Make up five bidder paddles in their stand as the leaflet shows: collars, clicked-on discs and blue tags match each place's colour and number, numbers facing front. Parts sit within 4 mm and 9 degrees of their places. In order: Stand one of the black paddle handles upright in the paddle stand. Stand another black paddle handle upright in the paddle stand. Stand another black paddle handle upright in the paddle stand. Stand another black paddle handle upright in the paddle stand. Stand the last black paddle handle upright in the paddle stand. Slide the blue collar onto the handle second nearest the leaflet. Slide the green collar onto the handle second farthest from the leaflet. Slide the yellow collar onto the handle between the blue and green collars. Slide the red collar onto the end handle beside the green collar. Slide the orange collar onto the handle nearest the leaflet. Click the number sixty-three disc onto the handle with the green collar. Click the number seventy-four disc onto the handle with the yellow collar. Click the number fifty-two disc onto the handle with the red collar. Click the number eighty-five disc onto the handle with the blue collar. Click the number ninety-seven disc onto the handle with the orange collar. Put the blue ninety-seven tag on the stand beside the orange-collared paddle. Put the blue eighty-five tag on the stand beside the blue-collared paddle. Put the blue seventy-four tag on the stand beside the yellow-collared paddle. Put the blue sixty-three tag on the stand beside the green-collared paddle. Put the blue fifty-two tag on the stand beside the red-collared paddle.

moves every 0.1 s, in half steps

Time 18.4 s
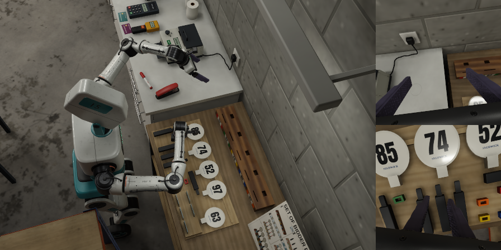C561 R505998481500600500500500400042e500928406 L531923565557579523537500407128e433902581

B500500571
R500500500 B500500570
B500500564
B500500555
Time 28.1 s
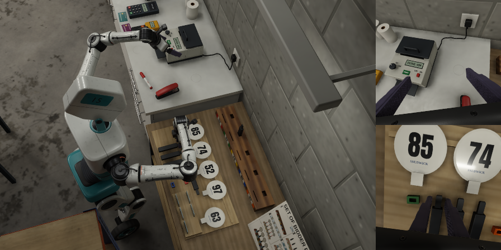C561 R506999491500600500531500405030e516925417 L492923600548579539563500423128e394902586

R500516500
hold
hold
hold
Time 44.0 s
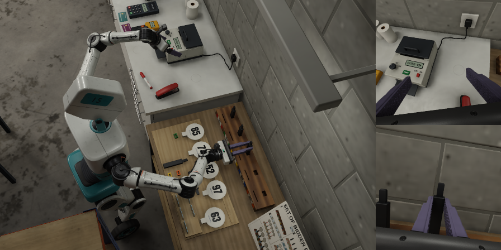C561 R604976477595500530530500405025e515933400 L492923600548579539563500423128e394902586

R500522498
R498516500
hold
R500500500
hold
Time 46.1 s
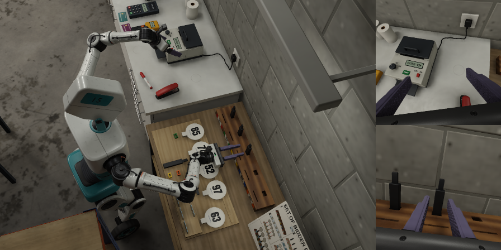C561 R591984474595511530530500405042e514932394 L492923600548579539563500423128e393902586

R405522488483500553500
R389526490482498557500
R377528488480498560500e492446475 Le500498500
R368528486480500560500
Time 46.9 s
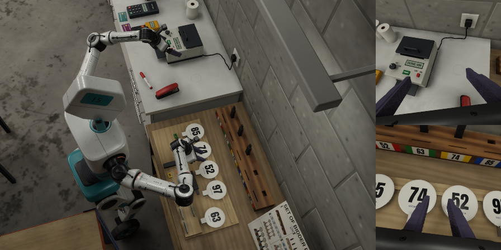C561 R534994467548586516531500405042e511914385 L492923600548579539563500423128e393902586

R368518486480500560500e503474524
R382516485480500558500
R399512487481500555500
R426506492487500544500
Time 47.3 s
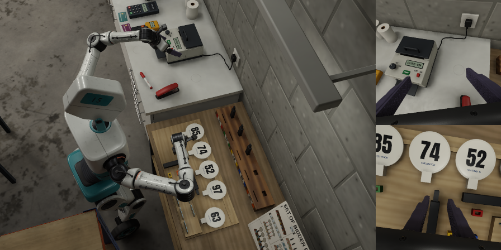C561 R511997464510599503531500405042e512911389 L492923600548579539563500423128e393902586

R454502496492500530500
R479502496495500515500
hold
R500500502
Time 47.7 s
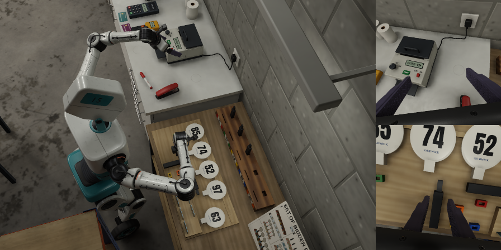C561 R507998463501600500531500405042e512912390 L492923600548579539563500423128e393902586

hold
R500502500
R500514500
R498528500498500502500
R500536500
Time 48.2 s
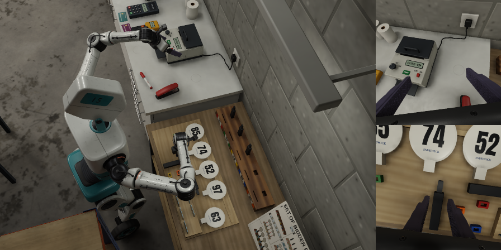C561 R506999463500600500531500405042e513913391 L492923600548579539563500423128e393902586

R500538502500500500500
R500534502
R500526500500500500460
R500514500500500500460
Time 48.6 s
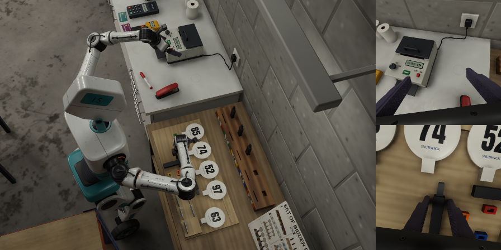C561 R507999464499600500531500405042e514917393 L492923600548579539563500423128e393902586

R500504500502500500460
hold
R500500498500500500467
R500500500
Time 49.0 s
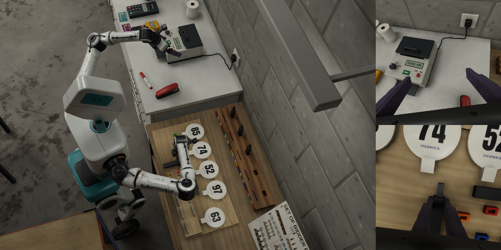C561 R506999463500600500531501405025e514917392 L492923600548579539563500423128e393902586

R500496500
R504478499501500496500e497482497
R514456497504500489500
R543442491508500472500
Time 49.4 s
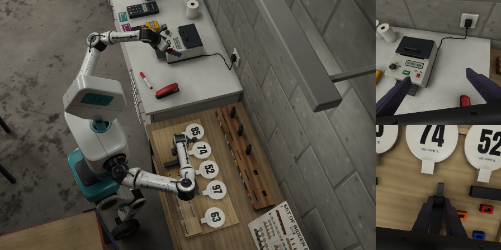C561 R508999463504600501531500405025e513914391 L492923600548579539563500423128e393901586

R576438483514502454500
R605440473519502445500
R620446467520500440500
R632452465519500438500
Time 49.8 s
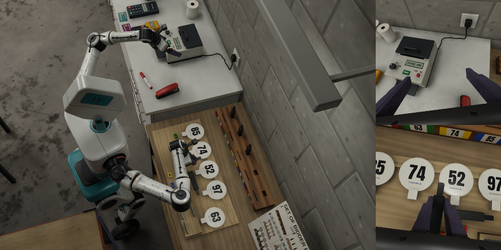C561 R529991458541590514531500405025e507913376 L492923600548579539563500423128e393902586

R637456462519500438500
R640460459519502438500
R638464457521502436500
R634466458521500436500
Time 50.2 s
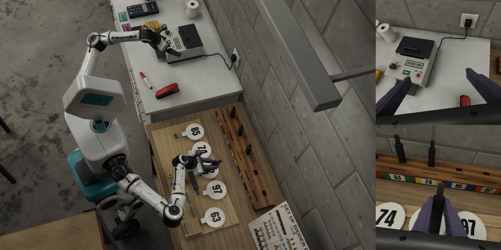C561 R559982449577559524530500405025e498921361 L492923600548579539563500423128e393902586

R626468460519500436500
R609470464519500438500
R589472468518500443500
R561480478515498456500
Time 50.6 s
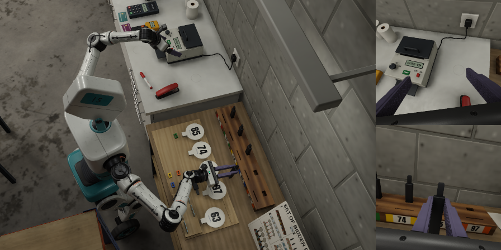C561 R581975442593521529530500405025e497927360 L492923600548579539563500423128e393902586

R537486490510498469500
R518492496504500483500
hold
hold
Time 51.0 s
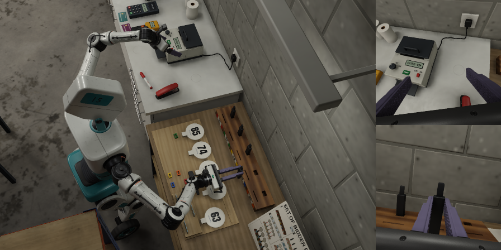C561 R588972439595500531531500405025e499929362 L492923600548579539563500423128e393902586

hold
R518502506
R539502512
R559502518
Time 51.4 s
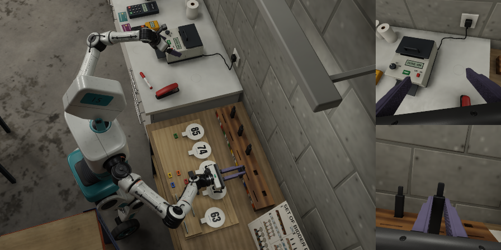C561 R592973441595500531531500405025e501930365 L492923600548579539563500423128e393902586

R570502521
R575504524
R573504523e530502553
R555504519
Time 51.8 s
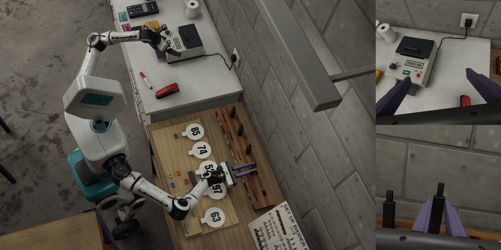C561 R608973445595500531531500405025e507931375 L492923600548579539563500423128e393902586

R538506512
R517514504
R504520501
R500522500
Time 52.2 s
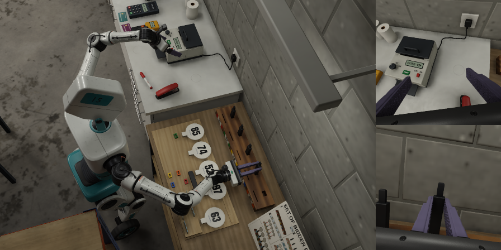C561 R613976447595500530530500405025e509933380 L492923600548579539563500423128e393902586

R500522500
hold
R500504500500500502500
hold
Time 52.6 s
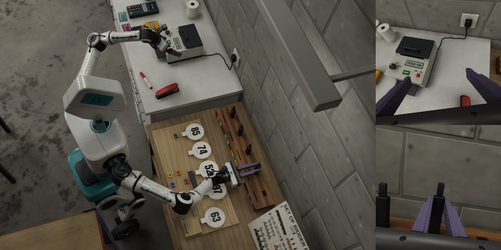C561 R613979447595500531531500405025e509934381 L492923600548579539563500423128e393902586

hold
R500510500
R500520500
R500524500
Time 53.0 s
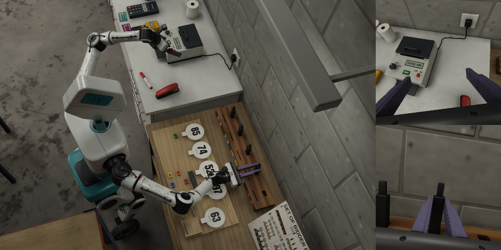C561 R613981447595500531531500405025e510935382 L492923600548579539563500423128e393902586

R498520500500500500517
R498510500
hold
hold
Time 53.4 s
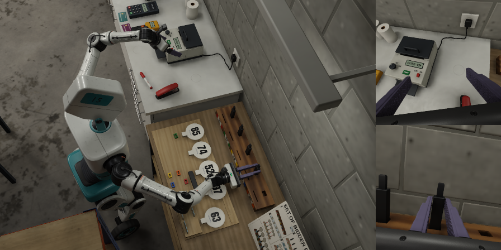C561 R613984447595500531531500405039e510937383 L492923600548579539563500423128e393902586

hold
hold
R498500498
R478498493
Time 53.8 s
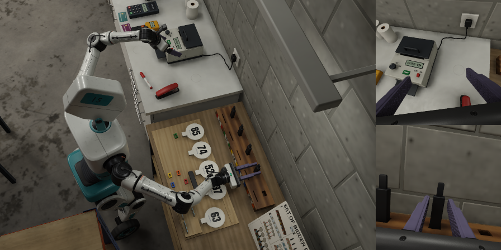C561 R612984447595500531531500405042e510937382 L492923600548579539563500423128e393902586

R458496485498500502500
R445500481494500518500
R438508481489500533500e474452440
R437514483485500544500
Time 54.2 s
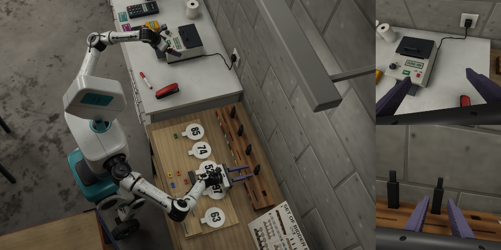C561 R600985443594518529530500405042e505931372 L492923600548579539563500423128e393901586

R440520487483500553500
R440520489485508554500
R437520485489518552500
R434522480491526551500e504476507
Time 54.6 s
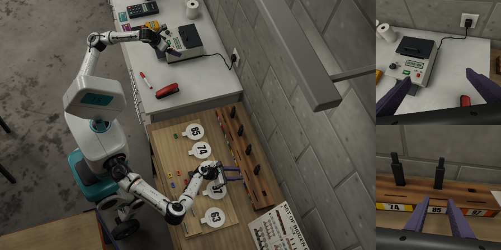C561 R586989439582555518521501402042e501921366 L492923600548579539563500423128e393901586

R432520478493536551500
R429518477495544550500
R427516477499546549500
R424514480503546549500
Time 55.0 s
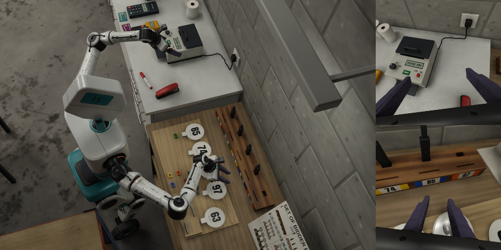C561 R571993434558581495489502401042e504917370 L492923600548579539563500423128e393901587

R422514482506546548500
R423512484510548547500
R425512486514548546500
R426510488520548545500e494498491
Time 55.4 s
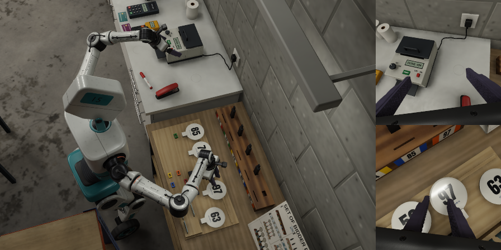C561 R554995431524596489455501411042e506915373 L492923600548579539563500423128e393901587

R426508490524548542500
R428506491522550534500
R428508489515556523500
R432506488509560512500
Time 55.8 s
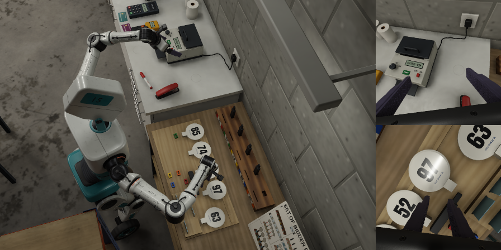C561 R538997429501600499423500436042e501917366 L492923600548579539563500423128e393902586

R440506487503560505500
R455504490500552502500
R470504492500540500500
R483502496500524500500
